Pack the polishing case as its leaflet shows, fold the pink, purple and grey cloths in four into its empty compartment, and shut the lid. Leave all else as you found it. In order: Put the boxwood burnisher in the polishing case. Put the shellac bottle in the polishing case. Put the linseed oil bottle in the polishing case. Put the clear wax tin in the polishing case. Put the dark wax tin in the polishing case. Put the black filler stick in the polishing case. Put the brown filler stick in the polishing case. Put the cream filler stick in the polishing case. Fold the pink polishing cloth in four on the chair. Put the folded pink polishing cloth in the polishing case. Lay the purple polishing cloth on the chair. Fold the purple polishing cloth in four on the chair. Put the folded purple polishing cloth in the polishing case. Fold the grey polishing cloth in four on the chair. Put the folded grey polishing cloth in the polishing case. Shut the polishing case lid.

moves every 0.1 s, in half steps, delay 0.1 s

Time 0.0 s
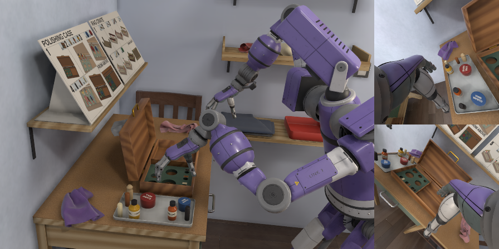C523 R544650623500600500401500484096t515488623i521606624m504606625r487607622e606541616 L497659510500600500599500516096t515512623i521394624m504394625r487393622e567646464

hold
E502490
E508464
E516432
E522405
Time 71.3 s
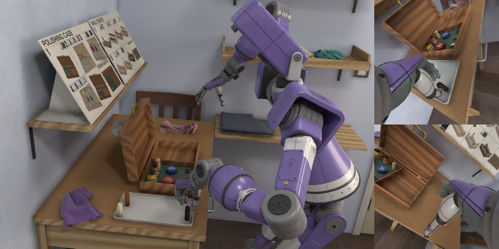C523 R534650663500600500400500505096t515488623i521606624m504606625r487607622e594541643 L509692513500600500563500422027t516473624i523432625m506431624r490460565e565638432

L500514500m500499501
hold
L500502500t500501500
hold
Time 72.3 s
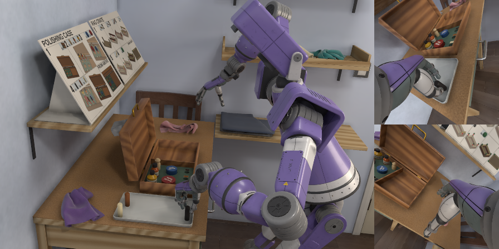C523 R534650663500600500400500505096t515488623i521606624m504606625r487607622e594541643 L509694513500600500563500422021t515472624i523435625m506436625r490460566e565639433

Lt500497500i500504500m500505500
Lt500497500i500504500m500505500
Lt499497500i500504500m500505500
Lt499501500i500504500m500500499
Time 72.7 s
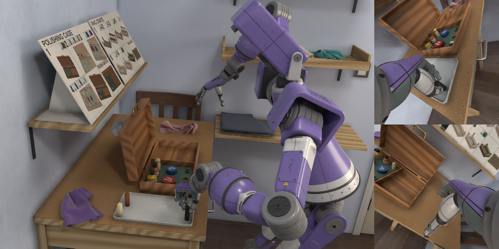C523 R534650663500600500400500505096t515488623i521606624m504606625r487607622e594541643 L509694513500600500563500422014t516470624i523440625m506441626r490460566e565639433

Li500504500m500500499
Li500504500
Li500505500
Lt500499500i500501500
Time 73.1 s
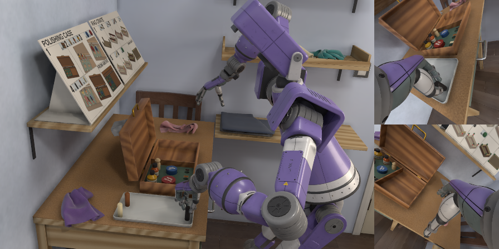C523 R534650663500600500400500505096t515488623i521606624m504606625r487607622e594541643 L509694513500600500563500422014t515471624i524444626m506441625r490460566e565639433

Lt501494499i500501499m500502499r500500499
Lr500500497
Lt501494499m500502499
Li499503499m500503499r500500497
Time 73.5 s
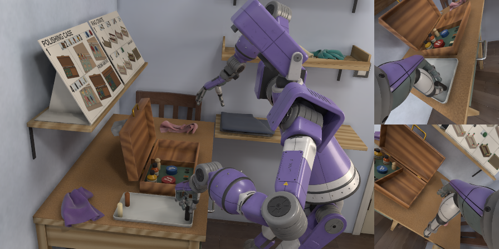C523 R534650663500600500400500505096t515488623i521606624m504606625r487607622e594541643 L509694513500600500563500422012t515469624i524443625m507441625r490460563e565639433

Lt500494499r500500497
Li499504499m499504499
Lt500493498r500499497
hold
